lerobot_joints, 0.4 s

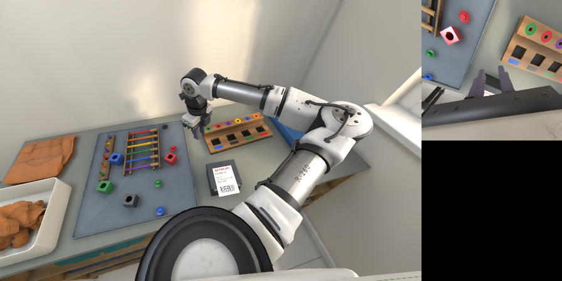R joints 58 99 -88 118 98 -87 10, 672 8 982, 1 0 -100, 76 -65 1, 28. Torso joints 679. Base. Camera 246 -6 1464, 62 -5 -78, -7 -100 0
{"j1.pos": 58.2, "j2.pos": 99.0, "j3.pos": -88.2, "j4.pos": 117.7, "j5.pos": 98.3, "j6.pos": -87.3, "j7.pos": 10.0, "grip.pos": 25, "t1.pos": 678.8, "forward.pos": 0.0, "left.pos": 0.0, "turn_left.pos": 0.0}

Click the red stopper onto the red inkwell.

{"j1.pos": 40.7, "j2.pos": 95.7, "j3.pos": -93.4, "j4.pos": 107.9, "j5.pos": 93.7, "j6.pos": -84.5, "j7.pos": 8.7, "grip.pos": 25, "t1.pos": 677.8, "forward.pos": 0.0, "left.pos": 0.0, "turn_left.pos": 0.0}
